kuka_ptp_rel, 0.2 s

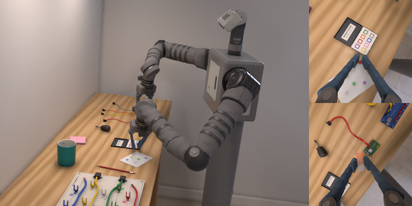R joints 92 51 -102 130 -138 109 105, 409 -229 102, 9 -16 -98, -87 -49 0, 20. L joints 37 35 -49 117 -149 102 -51, 446 58 33, 8 -45 -89, -99 -17 0, 9. Camera 588 1761 798, -12 -95 -31, -99 10 8

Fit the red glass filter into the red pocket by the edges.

R: GRIP(10.7)
L: PTP_REL {A1 2.06, A2 -0.06, A3 -3.44, A4 1.90, A5 -3.31, A6 -1.57, A7 12.35}
L: GRIP(9.5)
